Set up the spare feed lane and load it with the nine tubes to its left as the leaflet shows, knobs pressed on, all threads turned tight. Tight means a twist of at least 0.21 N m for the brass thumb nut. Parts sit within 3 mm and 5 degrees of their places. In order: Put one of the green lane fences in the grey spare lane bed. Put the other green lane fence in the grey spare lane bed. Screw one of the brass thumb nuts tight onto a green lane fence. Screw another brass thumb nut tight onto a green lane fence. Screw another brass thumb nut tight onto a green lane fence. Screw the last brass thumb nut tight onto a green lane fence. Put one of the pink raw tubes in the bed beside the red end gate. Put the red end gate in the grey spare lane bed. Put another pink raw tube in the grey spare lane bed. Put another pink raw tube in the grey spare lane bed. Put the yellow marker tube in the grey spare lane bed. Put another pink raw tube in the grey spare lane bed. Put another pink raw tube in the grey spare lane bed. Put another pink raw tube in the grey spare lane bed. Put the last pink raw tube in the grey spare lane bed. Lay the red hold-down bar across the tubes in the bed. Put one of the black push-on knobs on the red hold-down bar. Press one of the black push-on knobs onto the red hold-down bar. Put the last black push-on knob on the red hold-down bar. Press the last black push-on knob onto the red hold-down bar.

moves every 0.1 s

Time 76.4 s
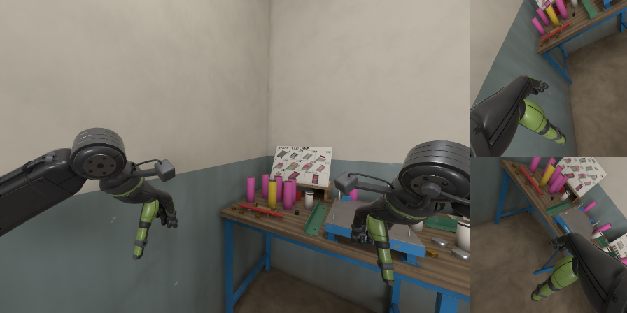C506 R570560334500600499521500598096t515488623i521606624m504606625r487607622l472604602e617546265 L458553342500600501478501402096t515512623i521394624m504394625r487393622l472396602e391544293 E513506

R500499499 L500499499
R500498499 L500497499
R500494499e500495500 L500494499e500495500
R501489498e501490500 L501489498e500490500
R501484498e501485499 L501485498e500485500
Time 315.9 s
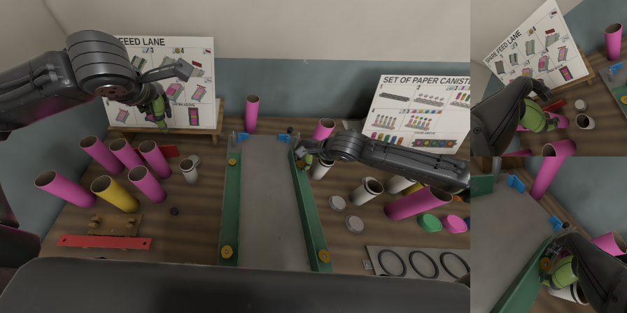C555 R560634337500600491486509599034t515522624i524571626m506571626r490541566l479539560e625566271 L456579335501600500521500402040t515481624i524426625m506426625r490460566l479461559e388550293 E503555

hold
Rt500504501i500494500m500494500
Rt500504500i500494500m500494500
Rt500501499i499498499m500499499
Rt501514496i498493498m500493497r500500498l500501499
Rt503528490i498487495m500487493r500500497l500500497
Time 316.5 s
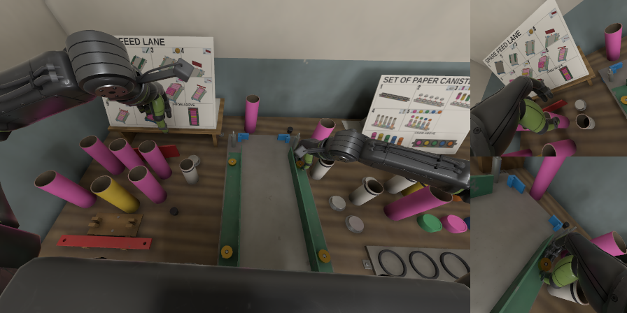C555 R560634337500600491486509599023t515526624i524565625m506564625r490541566l479539559e625566271 L456579335501600500521500402040t515481624i524426625m506426625r490460566l479461559e388550293 E503555

Rt504535485i497482493m500483492r500500497l501500497
Rt504534486r500500497l501500497
Rt503534486i497482494r500500497
R499498499500499500500m499483492r500500497l500500498
Rr500500497l500500498
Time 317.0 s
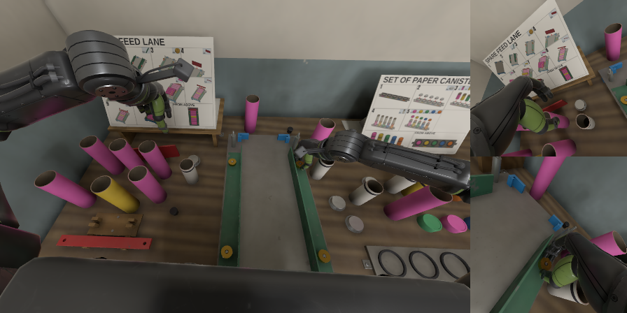C555 R560634336500600491486509599021t515528624i524564625m507564625r490540561l479539555e624566271 L456579334501600500521500402040t515481624i524426625m506426625r490460566l479461559e388550293 E503555

hold
Ri497482493r500501497l500501498
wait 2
Rr499501498l500501499
hold
R499498499
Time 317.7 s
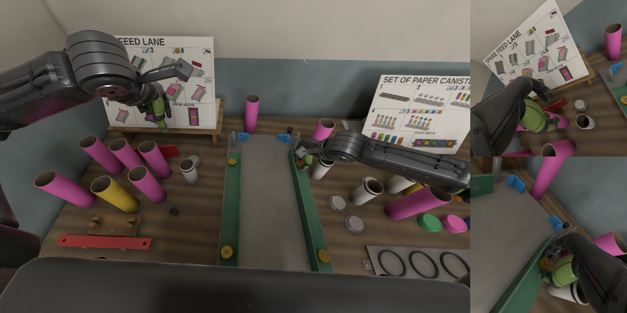C555 R560634336500600491485509598021t515528624i524564625m507564625r490542557l478541552e624566271 L456579334501600500521500402040t515481624i524426625m506426625r490460566l479461559e388550293 E503555

hold
hold
R498498499500507499500
R499498499500514499500
R499498499500517499500
R499498499500517498500
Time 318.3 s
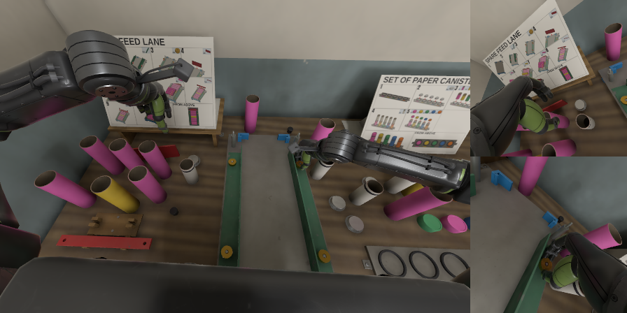C555 R560634336499600491505509599020t511528624i524563625m507565625r490542556l478541551e623568273 L456579334501600500521500402040t515481624i524426625m506426625r490460566l479461559e388550292 E503555

R500498499500517498500
R500498499500516498500t510534485i497484494m498481491r500501499l500501499
R501497499500510499500
Rt513534486r500501500
hold
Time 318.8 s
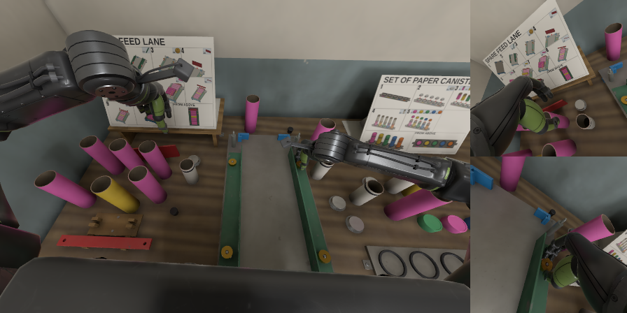C555 R560634336499600491523509597019t508529623i525562625m508565625r490543556l478542551e620570276 L456579334501600500521500402040t515481624i524426625m506426625r490460566l479461559e388550292 E503555

Rt515534486
Rt512526491i497488496m498485494
Rt504509498i499496499m499495498
Rt499499500i500501500m500501500
R501498499t499497500i500503500m501503500
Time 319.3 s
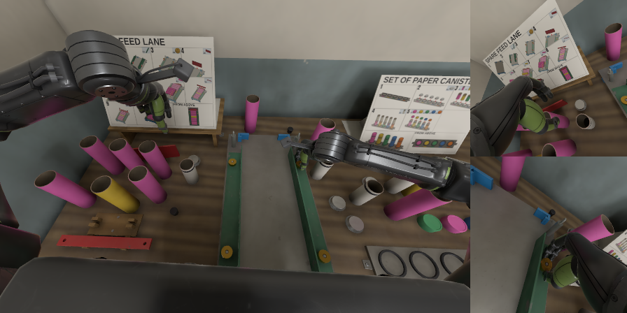C555 R560634336499600491523509597023t508527624i526564625m507567626r490543556l478542551e620570276 L456579334501600500521500402040t515481624i524426625m506426625r490460566l479461559e388550292 E503555

Rt500495500i500504500m501504500
Rt503494500i499507500m500506500r500498503l501498503
Rt505496501i498506500m499503500r500497504l500499503
Rt505499501i499503500r500500505l501498505
Rr500500504l500499503
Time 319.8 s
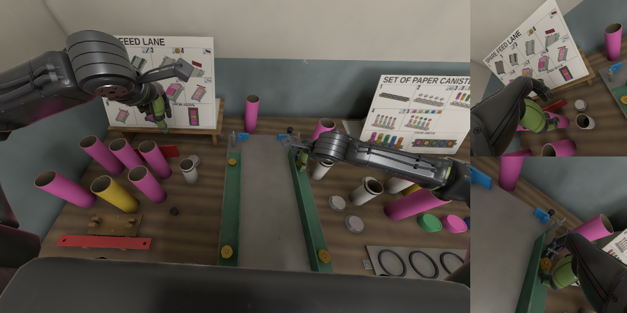C555 R560633337499600491523509597035t513521624i524571625m507572626r490541560l478540554e620570276 L456579335501600500521500402040t515481624i524426625m506426625r490460566l479461559e388550293 E503555

Rt502501500l501498503
R499499498500499500500r500500502l501499503
R499499498500496500500r500500502
R500499499500492500500r500500502
R500499500500488501500r500500502l500500501
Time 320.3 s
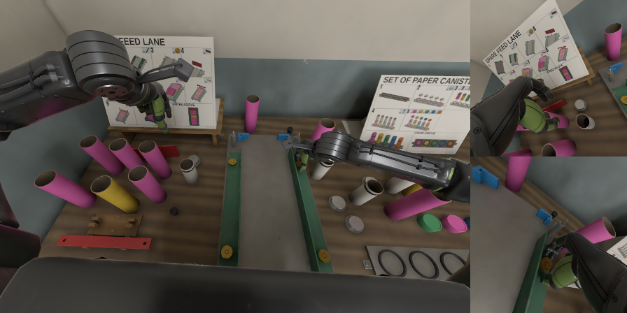C555 R560633336500600490515510598034t515522624i524571625m507572626r490541564l479539558e621569276 L456579335501600500521500402040t515481624i524426625m506426625r490460566l479461559e388550293 E503555

R500499499500485502500i499500500
R500499499501484502500r500499501
R501499499501484502500
R500499499500487501500e504493496
R500499499500491501500
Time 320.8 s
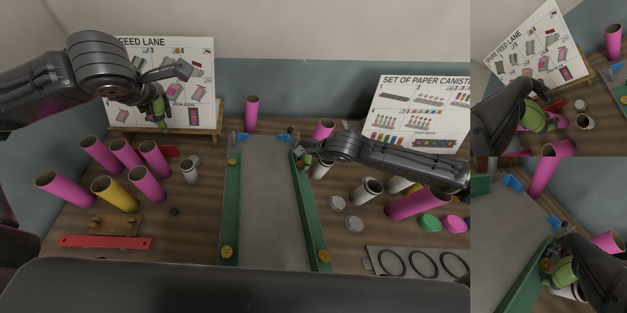C555 R560634337500600491489509599034t515522624i523571625m507572626r490540566l479539559e624567272 L456579335501600500521500402040t515481624i524426625m506426625r490460566l479461559e388550293 E503555

hold
R500499499500499500500
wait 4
R500500499
hold
hold
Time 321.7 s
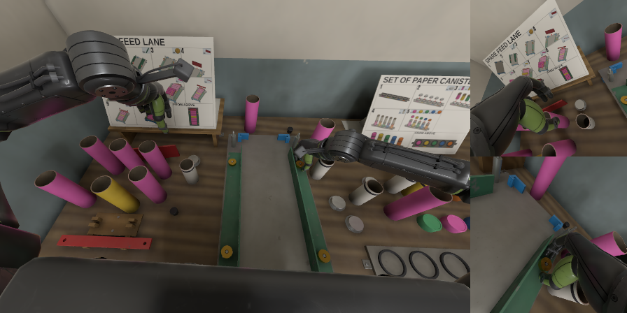C555 R560634336500600491486509599034t515522624i523571625m507572626r490540566l479539559e624566271 L456579335501600500521500402040t515481624i524426625m506426625r490460566l479461559e388550293 E503555

hold
Rt500505500i500496500m500494500
hold
Rt500505500i500495500m500494500
Rt500499500i500495500
Ri500495500m499499499
Rt501507498i500498499m499495498
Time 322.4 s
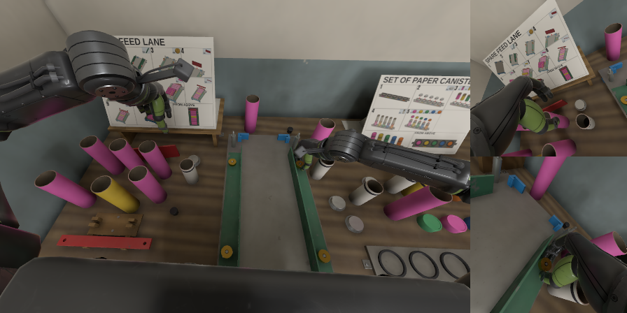C555 R560634337500600491486509599026t515525624i524565626m506566626r490540566l479539559e624566271 L456579335501600500521500402040t515481624i524426625m506426625r490460566l479461559e388550293 E503555

Rt502522494i499492497m499489496r500501498l500501499
Rt503528491i498488496m500487495r500500497l501500497
Rt502525492r500500497l501501497
Rm500487495r500500497
Rt502525492i498487496r500500497l501501498
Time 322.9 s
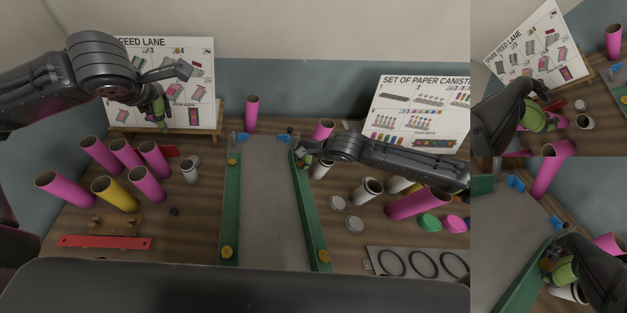C555 R560634336500600491486509599021t515528624i523565625m506564625r490540562l479540556e624566271 L456579335501600500521500402040t515481624i524426625m506426625r490460566l479461559e388550293 E503555

Rt502526491r500500497l500500498
hold
Rt502527490m499486494r500501497l500500498
Rt502528490i498486496l500501498
Rt502528489i498486495r500501498l500501498
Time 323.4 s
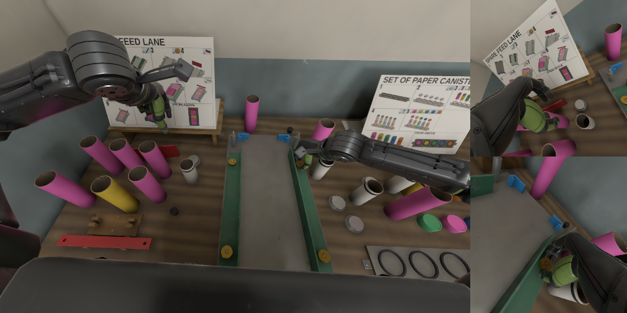C555 R560634336500600491486509599021t515528624i523565625m506564625r490541558l479540552e624566271 L456579335501600500521500402040t515481624i524426625m506426625r490460566l479461559e388550293 E503555

Rm500485494r500501498
R500498499500503500500
R500498499500510499500t502528489r499501499l500501499
R500499499500515498500
R500499499500517498500
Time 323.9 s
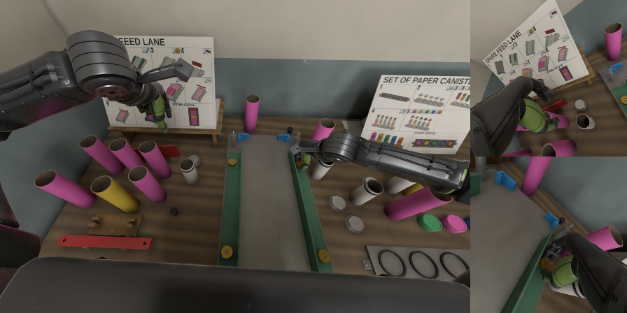C555 R560634336500600491502509600021t512528624i524564625m507565626r490542556l478542551e623568273 L456579335501600500521500402040t515481624i524426625m506426625r490460566l479461559e388550293 E503555

R500498499500517498500t505531488i498486495m499483492r500501500
R501499499500517498500t507534486i498484495m498481491
R501499499500513499500t509534486
R501498499500507499500t511534486
hold
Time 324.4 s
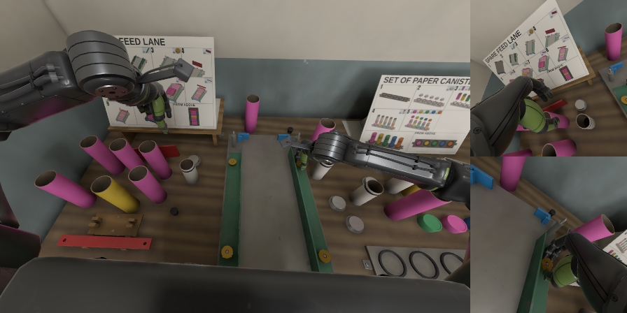C555 R560634336500600491523509597019t509529623i525562625m505565626r490543556l478542551e620570276 L456579334501600500521500402040t515481624i524426625m506426625r490460566l479461559e388550292 E503555

hold
Rt510526491i497489496m500485493
Rt504509498i499496499m500495498
Rt500499500i500501500m500501500
Rt500497500i500503500m500503500
Rt500495500i500505500m500505500
Rt504494500i499507500m500506499r500499502l500498504
Rt505496501i498506500m500503500r500498506l500499503
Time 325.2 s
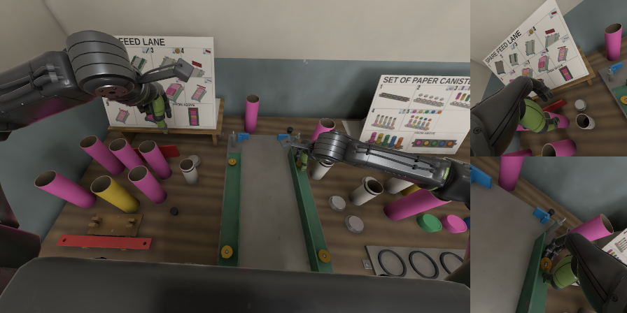C555 R560634336500600491524509597031t509523624i525569625m506571626r490543557l478541552e620570277 L456579334501600500521500402040t515481624i524426625m506426625r490460566l479461559e388550293 E503555

Rt505498501i499503500r500499504l501498506
Rt503500500l501499504
Ri500499500r500500502l500500503
R500499499500499500500l500500502
R500499499500496501500r500500502
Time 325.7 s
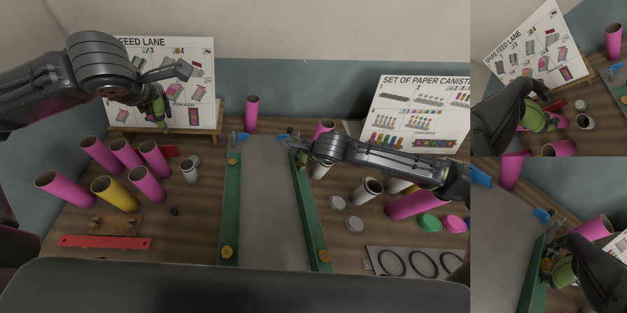C555 R560634336500600491523509597034t514522624i524571625m506572626r490541562l478539558e620570277 L456579335501600500521500402040t515481624i524426625m506426625r490460566l479461559e388550293 E503555

R500499499500492501500r500500502l501500501
R500499499500488501500r500500502l501500501
R500499499500485502500
R500499499501483502500r500499501e507491492
R500499499501484502500r500499501
